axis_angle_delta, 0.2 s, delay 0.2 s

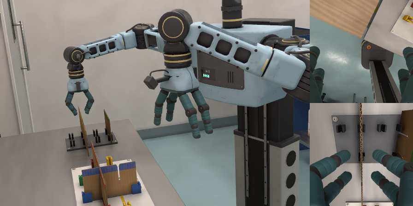R 317 -571 138, 1 0 -100, -91 41 0, 30, tips 19 -23 131, 19 23 131, -19 23 131, -19 -23 131. L 474 221 295, 0 0 -100, 0 -100 0, 112, tips 19 66 131, 19 -66 131, -19 -66 131, -19 66 131. Base. Camera 1075 920 607, -58 -77 -27, -78 62 -7

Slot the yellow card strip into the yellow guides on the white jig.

right position: 0.0 0.1 -2.9; gripper: 2.0; thumb: 0.0 0.5 0.0; index: 0.0 -0.5 0.0; middle: 0.0 -0.7 0.0; ring: 0.0 0.6 0.0
left position: 0.0 0.0 0.0; rotation: -1.00 -0.08 0.01 0.1
